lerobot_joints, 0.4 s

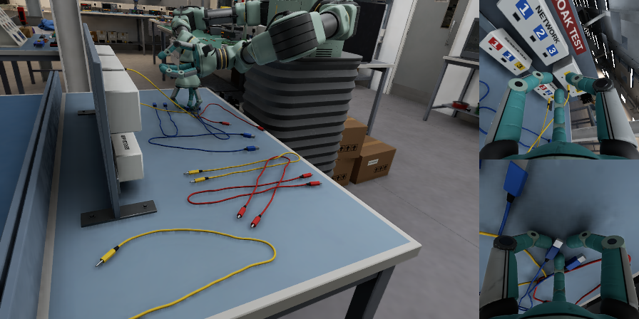R joints 81 29 -102 110 -131 92 56, 436 -107 1, 0 0 -100, -100 1 0, 26, tips 0 -21 132, 18 10 133, -18 11 133. L joints 86 37 -113 132 20 -108 -40, 572 118 216, 98 -14 -11, 11 -2 99, 25, tips 0 21 146, 18 -10 147, -18 -10 147. Torso joints 400. Base. Camera 766 1017 384, -41 -79 -46, -90 42 8
{"right_j1.pos": 81.2, "right_j2.pos": 29.5, "right_j3.pos": -102.2, "right_j4.pos": 109.8, "right_j5.pos": -130.8, "right_j6.pos": 92.2, "right_j7.pos": 56.0, "right_grip.pos": 18, "right_thumb_x.pos": 0.0, "right_thumb_y.pos": -20.9, "right_thumb_z.pos": 132.3, "right_index_x.pos": 18.1, "right_index_y.pos": 10.5, "right_index_z.pos": 133.0, "right_middle_x.pos": -18.1, "right_middle_y.pos": 10.8, "right_middle_z.pos": 133.1, "left_j1.pos": 85.6, "left_j2.pos": 37.4, "left_j3.pos": -112.6, "left_j4.pos": 132.2, "left_j5.pos": 20.1, "left_j6.pos": -107.7, "left_j7.pos": -39.8, "left_grip.pos": 18, "left_thumb_x.pos": 0.0, "left_thumb_y.pos": 20.7, "left_thumb_z.pos": 146.5, "left_index_x.pos": 17.7, "left_index_y.pos": -10.3, "left_index_z.pos": 146.6, "left_middle_x.pos": -18.2, "left_middle_y.pos": -10.4, "left_middle_z.pos": 146.5, "t1.pos": 400.4, "forward.pos": 0.0, "left.pos": 0.0, "turn_left.pos": 0.0}

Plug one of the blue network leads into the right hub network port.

{"right_j1.pos": 81.1, "right_j2.pos": 29.4, "right_j3.pos": -102.3, "right_j4.pos": 109.6, "right_j5.pos": -130.9, "right_j6.pos": 92.1, "right_j7.pos": 56.0, "right_grip.pos": 10, "right_thumb_x.pos": 0.0, "right_thumb_y.pos": -16.9, "right_thumb_z.pos": 132.3, "right_index_x.pos": 10.8, "right_index_y.pos": 6.1, "right_index_z.pos": 131.2, "right_middle_x.pos": -13.1, "right_middle_y.pos": 7.1, "right_middle_z.pos": 131.4, "left_j1.pos": 85.6, "left_j2.pos": 37.4, "left_j3.pos": -112.6, "left_j4.pos": 132.2, "left_j5.pos": 20.1, "left_j6.pos": -107.7, "left_j7.pos": -39.8, "left_grip.pos": 18, "left_thumb_x.pos": 0.0, "left_thumb_y.pos": 20.3, "left_thumb_z.pos": 146.2, "left_index_x.pos": 17.7, "left_index_y.pos": -10.8, "left_index_z.pos": 146.4, "left_middle_x.pos": -18.3, "left_middle_y.pos": -10.3, "left_middle_z.pos": 146.5, "t1.pos": 400.4, "forward.pos": 0.0, "left.pos": 0.0, "turn_left.pos": 0.0}
